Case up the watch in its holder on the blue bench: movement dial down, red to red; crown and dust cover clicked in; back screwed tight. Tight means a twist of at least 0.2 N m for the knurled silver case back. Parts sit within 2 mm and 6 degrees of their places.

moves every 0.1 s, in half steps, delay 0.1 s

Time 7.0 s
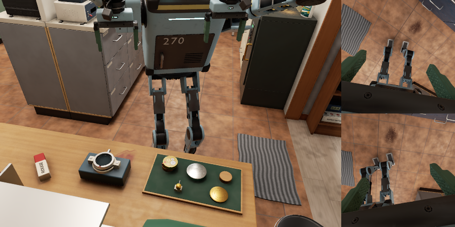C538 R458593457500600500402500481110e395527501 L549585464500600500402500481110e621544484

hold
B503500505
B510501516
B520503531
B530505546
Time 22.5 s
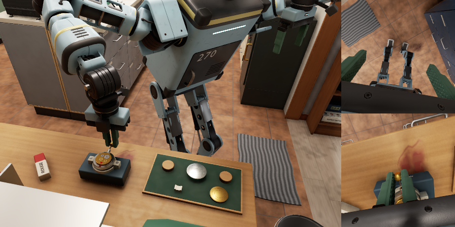C538 R461638386500600500598500481013e419547440 L602585452500600500419500441110e659544501

R499500492
R498500490
R498500490
hold
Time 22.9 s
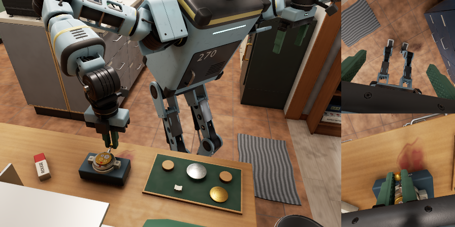C538 R461638384500600500598500482013e419548439 L602585452500600500419500441110e659544501

hold
hold
hold
hold
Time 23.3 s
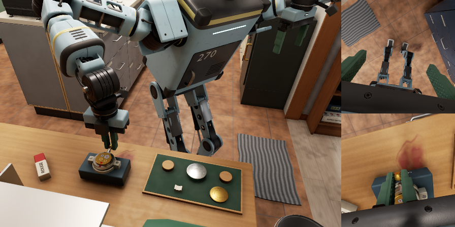C538 R461638384500600500598500482013e419548439 L602585452500600500419500441110e659544501

R498500495
R498500490
R498500486
R499502487
R499502492
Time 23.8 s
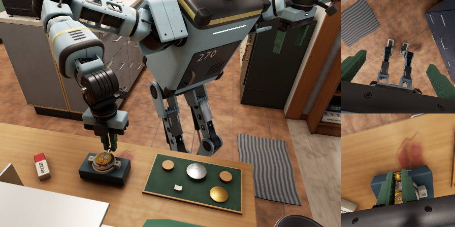C538 R460638382500600501598500481013e419549438 L602585452500600500419500441110e659544501

R499502492498498501512
R498502496
R502502504
hold
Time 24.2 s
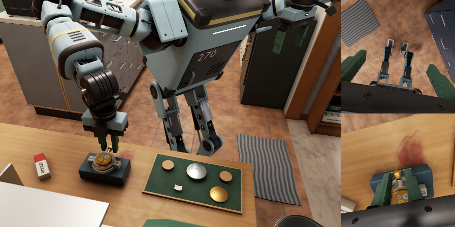C538 R460638382500600500598500482025e419549438 L601585451500600501419500441110e659544501

hold
hold
R500500500
R500498500500502500540
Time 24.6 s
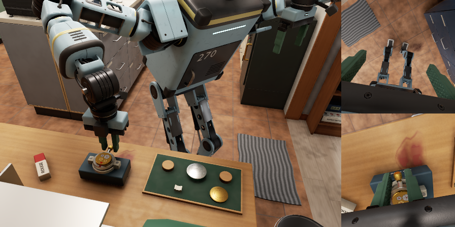C538 R460638382500600500598500482025e419549438 L602585452500600500419500441110e659544501

R500484500500506500540
R499472498500512500540
R498474495500538500540
R498482490500564500540
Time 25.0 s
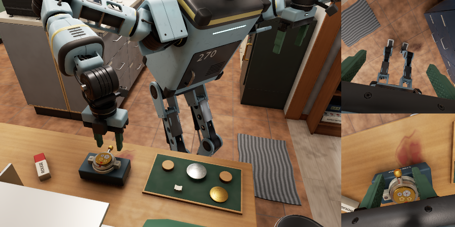C538 R460634382500600500596500474065e420547439 L602585452500600500419500441110e659544501

R499488487499576498528
R498490486499582498500
R498494486500582500500
R498496486502582499500
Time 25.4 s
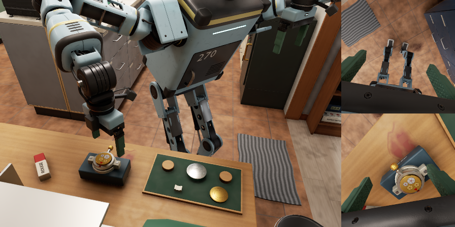C538 R460631379500600500565500424100e421545438 L601585452500600500419500441110e659544501

R498498486500582500500
R498500486500578500500
R498500486499568498500
R498500486499556498500
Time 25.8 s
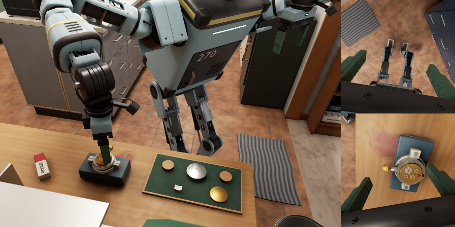C538 R459631376500600500511500401100e423544436 L602585452500600500419500441110e659544501

R499498487500540500500
R499500492500526500500
R498500496500514500500
hold
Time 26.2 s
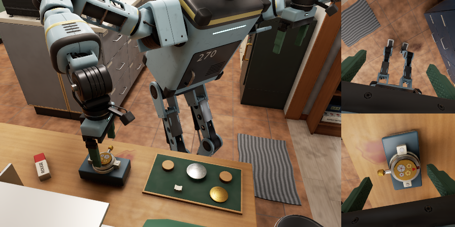C538 R459631373500600500483500401100e424543434 L602585452500600500419500441110e659544501

R500500500
hold
R500504500
R501516502
R502528504
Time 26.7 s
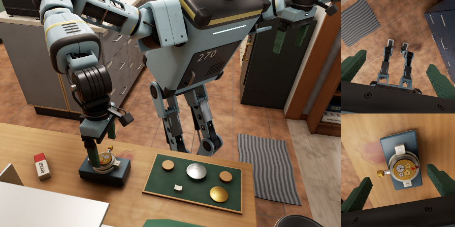C538 R459632373500600500482500402100e424544434 L602585452500600500419500441110e659544501

R500532504
R500528500500500500470
R499516498
R498504496
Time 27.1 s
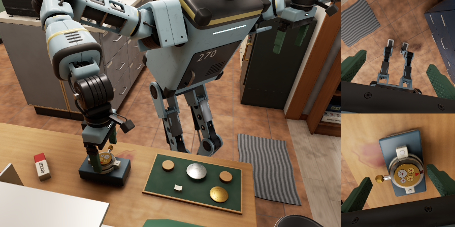C538 R459638374500600500482500402093e424546432 L601585452500600500419500441110e659544501

hold
hold
hold
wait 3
R501500502500500500510
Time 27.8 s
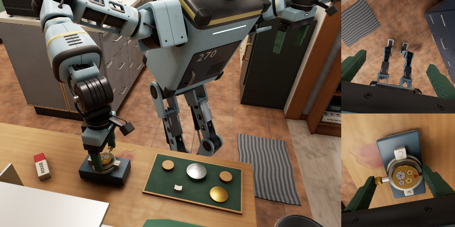C538 R459638373500600500482500402083e424546432 L602585451500600500419500441110e659544501

hold
hold
hold
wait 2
R502474499
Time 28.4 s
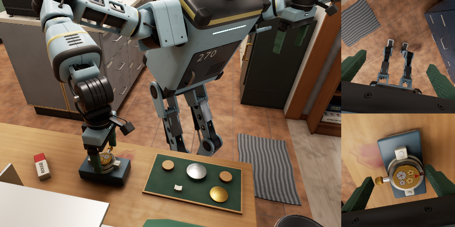C538 R459638374500600500482500402093e424546432 L602585452500600500419500441110e659544501

R512450497500498500468
R551450488500494500500
R591468478500492500500
R598488473500490500500
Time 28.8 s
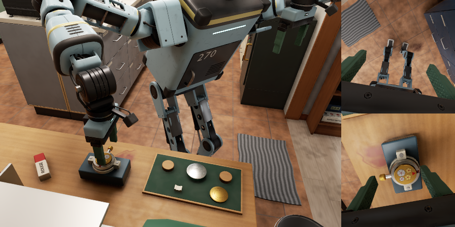C538 R467629372500600500485500401064e425547428 L601585452500600500419500441110e659544501

R590502475500490500500
R580508479500490500500
R563506484500492500500e512584449
R543504487499494498500e511560466
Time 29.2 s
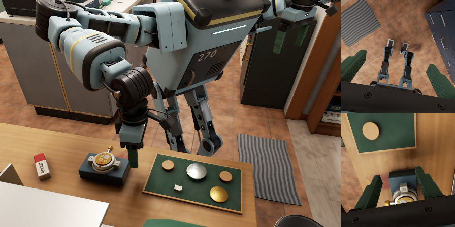C538 R486630366499600500493500400061e428563415 L602585452500600500419500441110e659544501

R534502489499494498500e516514477
R535502491
R538502492500496500500
R538502492500494500500e539446480
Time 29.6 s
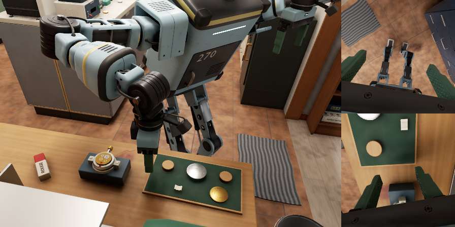C538 R493630364500600500496500400061e434560409 L601585452500600500419500441110e659544501

R535502491499494498500e540450482
R551504486499492498500e557454472
R580508479500488500500e584454457
R602510473500486500500e607462449
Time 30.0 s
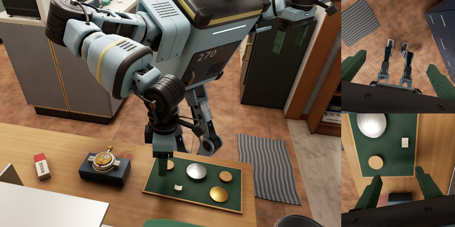C538 R504631361500600500502500400061e448549402 L601585452500600500419500441110e659544501

R618510470499486498500
R621514471499486498500
R607522473500490500500
R583532480499494498500e581524470
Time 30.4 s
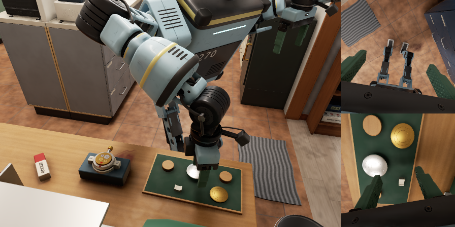C538 R529634355499600500512500401061e474547392 L602585452500600500419500441110e659544501

R547536487e538534478
R515534493499500498500e514526487
R500518496e502512495
hold
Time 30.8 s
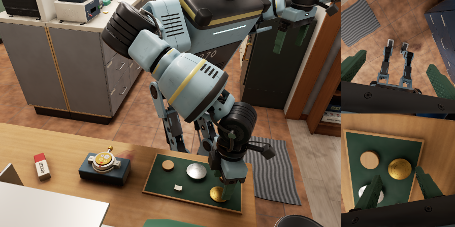C538 R538642352500600500514500401061e480552389 L601585452500600500419500441110e659544501

hold
hold
R497516499
R497530497
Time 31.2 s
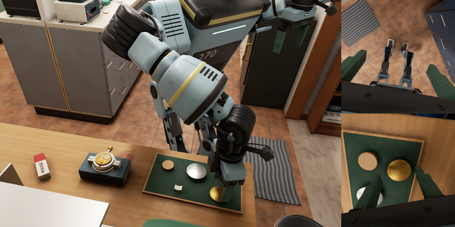C538 R538642352500600500514500401061e479553389 L602585452500600500419500441110e659544501

R497532497
R499526498
R500516500
hold
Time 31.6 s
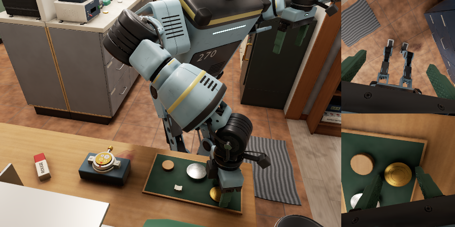C538 R537649352500600500514500401061e481555387 L602585452500600500419500441110e659544501

hold
R500500500500500500479
hold
hold
